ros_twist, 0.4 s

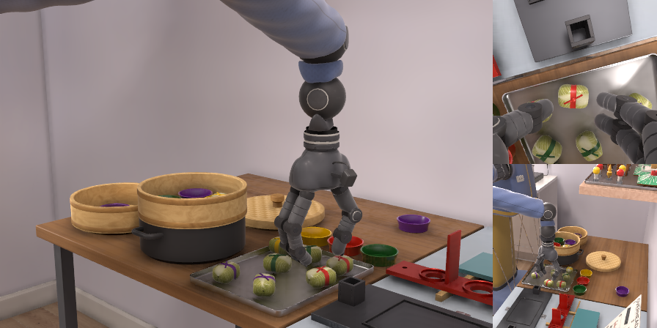R 647 -572 72, 0 0 -100, -98 18 0, 54, tips 0 -39 176, 15 37 178, -15 37 178. Base. Camera -120 -1376 471, 59 78 -22, 80 -60 -1

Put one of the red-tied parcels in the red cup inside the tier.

twist: {linear: {x: 0.001, y: -0.001, z: -0.008}, angular: {x: 0.01, y: 0.00, z: 0.02}}
gripper: {position: 0.054}
thumb: {thumb_x: 0.000, thumb_y: 0.000, thumb_z: 0.000}
index: {index_x: 0.000, index_y: 0.000, index_z: 0.000}
middle: {middle_x: 0.000, middle_y: 0.000, middle_z: 0.000}
cmd_vel: {linear: {x: 0.000, y: 0.000}, angular: {z: 0.000}}
